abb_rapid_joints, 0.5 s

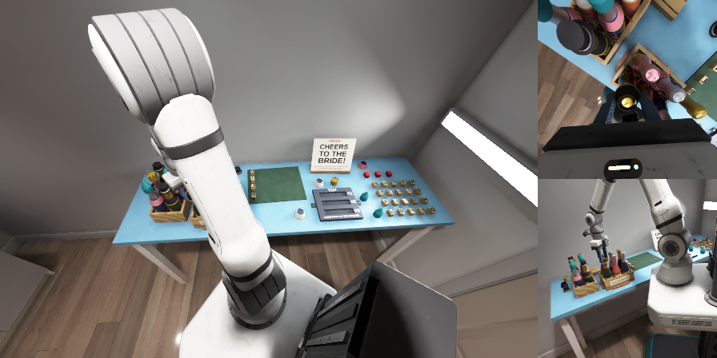R joints 18 15 126 0 39 -8, 441 -127 195, 0 0 -100, -18 -98 0, 44. Torso joints 496. Base. Head -57 49. Camera -34 84 765, 36 -55 -75, -84 -55 0
MoveAbsJ [18.5,15.0,126.2,0.1,38.9,-8.0], vmax, fine, tool0;
g_MoveTo 43.7;
Set_torso [496.3];
Set_base [0.0,0.0,0.0];
Set_head [-56.9,48.6];

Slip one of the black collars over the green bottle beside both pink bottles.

MoveAbsJ [18.5,20.1,127.8,0.1,32.1,-8.0], vmax, fine, tool0;
g_MoveTo 43.4;
Set_base [0.3,0.0,0.0];
Set_head [-56.8,48.6];
